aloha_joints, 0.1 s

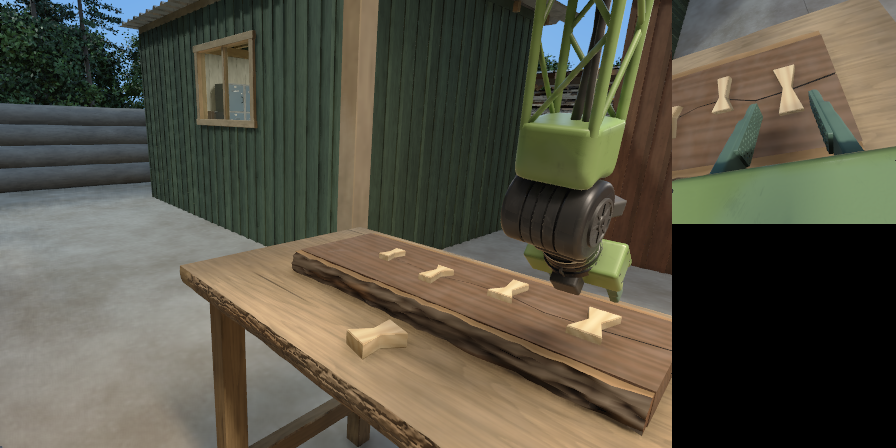R joints 13 51 118 -155 44 -5, 900 -267 1012, 67 -46 -59, -57 -82 -1, 62. Torso joints 816. Base. Camera 256 -12 1245, 95 21 -25, 22 -97 3
[0.226, 0.885, 2.064, -2.700, 0.764, -0.095, 0.59, 0.816, 0.000, 0.000, 0.000]

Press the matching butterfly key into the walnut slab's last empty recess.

done
